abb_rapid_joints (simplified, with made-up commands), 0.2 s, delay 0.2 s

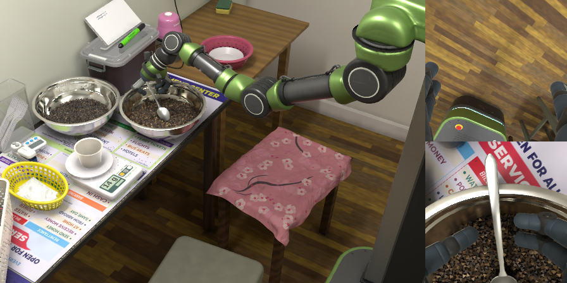R joints 98 50 56 31 -75 106, 19 -968 811, -16 -28 -95, -86 51 0, 37, tips 0 -27 129, 12 27 131, -12 27 131. L joints 6 37 54 39 -76 105, 718 221 646, 3 -1 -100, 45 -89 2, 126, tips 0 75 145, 12 -74 147, -12 -74 147. Torso joints 432. Camera 1275 26 1881, -67 -40 -63, -52 85 1
T_ROB_R: MoveAbsJ [97.7,50.5,55.7,31.2,-74.9,106.4], v10, fine, tool0;
T_ROB_R: g_MoveTo 36.9;
T_ROB_R: Set_thumb [0.0,-27.4,129.4];
T_ROB_R: Set_index [11.5,26.5,130.7];
T_ROB_R: Set_middle [-11.5,26.5,130.8];
T_ROB_L: MoveAbsJ [6.4,37.4,53.6,39.1,-76.3,105.4], v10, fine, tool0;
T_ROB_L: g_MoveTo 126.1;
T_ROB_L: Set_thumb [0.0,75.2,145.4];
T_ROB_L: Set_index [11.5,-74.1,146.5];
T_ROB_L: Set_middle [-11.5,-74.1,146.5];
Set_torso [432.5];

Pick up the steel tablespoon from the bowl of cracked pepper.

T_ROB_R: MoveAbsJ [97.8,50.4,55.3,31.3,-74.6,105.9], v10, fine, tool0;
T_ROB_R: g_MoveTo 22.5;
T_ROB_R: Set_thumb [0.0,-19.6,129.4];
T_ROB_R: Set_index [11.5,18.9,130.7];
T_ROB_R: Set_middle [-11.5,18.9,130.8];
